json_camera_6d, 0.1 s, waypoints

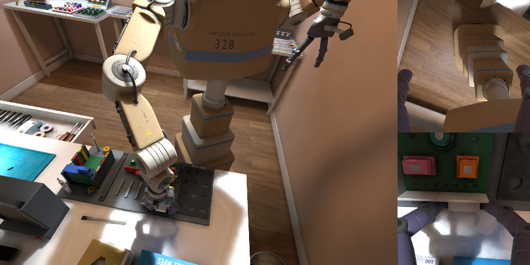R -132 267 636, -11 68 72, 98 18 -2, 48, tips 0 -32 146, 0 32 147. L 352 -227 615, -11 68 72, -92 21 -33, 126, tips 0 75 146, 0 -74 147. Base. Camera 689, 11 -68 -72
{"right": {"position": [-0.132, 0.267, 0.636], "rotation": [0.145, -0.710, 0.689, 0.984, 0.179, -0.022], "gripper": 0.048, "thumb": [0.000, -0.032, 0.146], "index": [0.000, 0.032, 0.147]}, "left": {"position": [0.352, -0.227, 0.615], "rotation": [0.375, 0.702, -0.605, -0.921, 0.207, -0.330], "gripper": 0.126, "thumb": [0.000, 0.075, 0.146], "index": [0.000, -0.074, 0.147]}, "base": [0.000, 0.000, 0.000]}

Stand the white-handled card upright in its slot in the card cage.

{"right": {"position": [-0.133, 0.267, 0.636], "rotation": [0.137, -0.707, 0.694, 0.985, 0.175, -0.016], "gripper": 0.046, "thumb": [0.000, -0.030, 0.146], "index": [0.000, 0.030, 0.147]}, "left": {"position": [0.351, -0.228, 0.615], "rotation": [0.375, 0.702, -0.606, -0.921, 0.206, -0.331], "gripper": 0.126, "thumb": [0.000, 0.075, 0.146], "index": [0.000, -0.074, 0.147]}, "base": [0.001, 0.000, 0.000]}
